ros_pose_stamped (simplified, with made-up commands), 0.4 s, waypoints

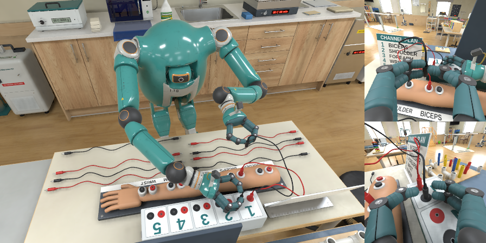R 766 -17 108, 57 79 -22, 81 -58 0, 22, tips 0 -20 129, 12 19 131, -12 19 130. L 638 66 208, 97 -4 -22, -4 -100 0, 4, tips 0 12 129, 12 -8 130, -12 -11 131. Base. Camera 1050 -325 780, -70 25 -67, 35 94 -1
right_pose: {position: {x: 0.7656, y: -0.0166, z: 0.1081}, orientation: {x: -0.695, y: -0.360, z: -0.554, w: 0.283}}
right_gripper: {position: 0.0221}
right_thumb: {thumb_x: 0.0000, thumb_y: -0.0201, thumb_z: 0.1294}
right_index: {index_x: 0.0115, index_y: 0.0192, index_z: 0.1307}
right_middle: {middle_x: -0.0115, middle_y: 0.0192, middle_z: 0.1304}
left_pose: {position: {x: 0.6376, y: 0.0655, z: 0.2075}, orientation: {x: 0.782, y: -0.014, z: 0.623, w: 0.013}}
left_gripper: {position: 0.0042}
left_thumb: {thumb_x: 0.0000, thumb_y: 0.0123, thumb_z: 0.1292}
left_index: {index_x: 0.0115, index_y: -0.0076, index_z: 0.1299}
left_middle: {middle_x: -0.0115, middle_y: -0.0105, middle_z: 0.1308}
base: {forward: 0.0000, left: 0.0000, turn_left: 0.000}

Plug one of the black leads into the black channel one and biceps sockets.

right_pose: {position: {x: 0.7110, y: -0.0593, z: 0.1960}, orientation: {x: -0.724, y: -0.399, z: -0.507, w: 0.244}}
right_gripper: {position: 0.0218}
right_thumb: {thumb_x: 0.0000, thumb_y: -0.0200, thumb_z: 0.1294}
right_middle: {middle_x: -0.0115, middle_y: 0.0190, middle_z: 0.1303}
left_pose: {position: {x: 0.6390, y: 0.0620, z: 0.2065}, orientation: {x: 0.782, y: -0.014, z: 0.623, w: 0.013}}
left_gripper: {position: 0.0000}
left_thumb: {thumb_x: 0.0000, thumb_y: -0.0029, thumb_z: 0.1187}
left_index: {index_x: 0.0115, index_y: 0.0028, index_z: 0.1232}
left_middle: {middle_x: -0.0115, middle_y: 0.0039, middle_z: 0.1226}
base: {forward: 0.0002, left: 0.0000, turn_left: 0.000}
